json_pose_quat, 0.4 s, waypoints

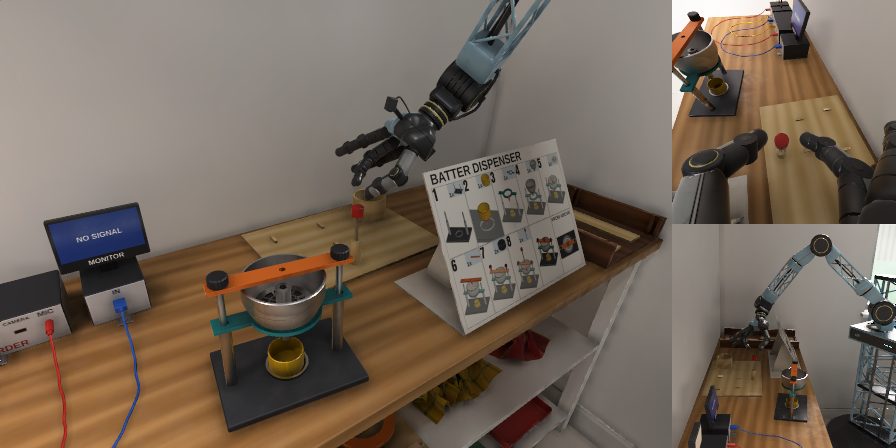R 688 -342 200, 54 50 -68, 67 -74 -1, 43, tips 0 -34 175, 30 124 157, 0 32 178, -30 124 157. Camera 465 406 520, 32 -82 -47, -93 -37 2
{"arm": {"position": [0.688, -0.342, 0.200], "rotation": [0.149, -0.855, -0.327, -0.374], "gripper": 0.043, "thumb": [0.000, -0.034, 0.175], "index": [0.030, 0.124, 0.157], "middle": [0.000, 0.032, 0.178], "ring": [-0.030, 0.124, 0.157]}}

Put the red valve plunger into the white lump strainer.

{"arm": {"position": [0.695, -0.333, 0.151], "rotation": [0.146, -0.854, -0.328, -0.376], "gripper": 0.042, "index": [0.030, 0.124, 0.158], "ring": [-0.030, 0.125, 0.157]}}
